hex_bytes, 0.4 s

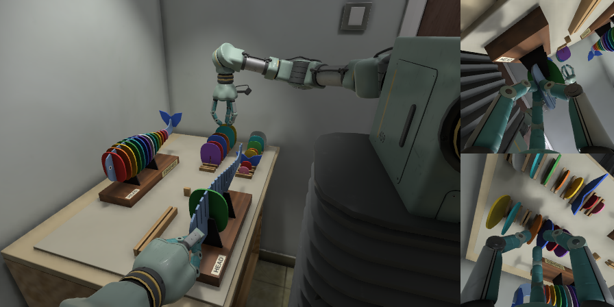R -15 312 939, 0 100 -1, -29 -1 -96, 24, tips 0 -20 147, 17 10 147, -17 10 146. L -64 357 351, 28 36 89, -95 1 30, 0, tips 0 11 145, 5 -2 145, -5 -2 145. Base. Camera 472, 1 43 90, 100 -1 0

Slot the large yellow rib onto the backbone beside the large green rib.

7334968FC800800800D3E8008008008008008008008008007FE801804800800800D2C800800800800800800800800800800800800
